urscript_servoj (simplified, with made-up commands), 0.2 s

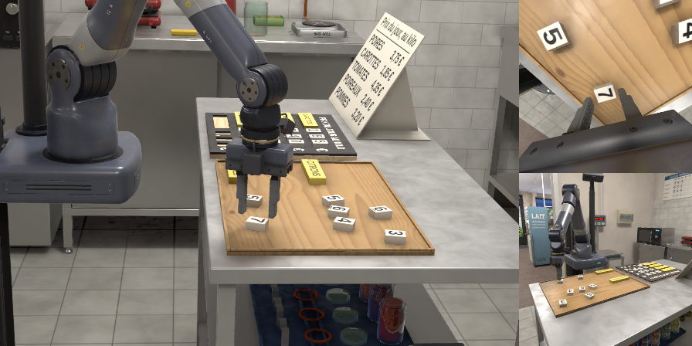R joints 41 42 91 0 47 -109, 401 -291 47, 0 0 -100, 93 -38 0, 46. Torso joints 534. Base. Camera 267 -1739 594, 9 95 -31, 100 -8 4
servoj([0.7078, 0.7315, 1.5852, 0.0041, 0.8226, -1.8941])
rq_move(149)
set_torso([0.534])
set_base([0.000, 0.000, 0.0000])

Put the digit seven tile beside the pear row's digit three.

servoj([0.7053, 0.7298, 1.5906, 0.0042, 0.8188, -1.8914])
set_base([0.000, 0.000, 0.0003])
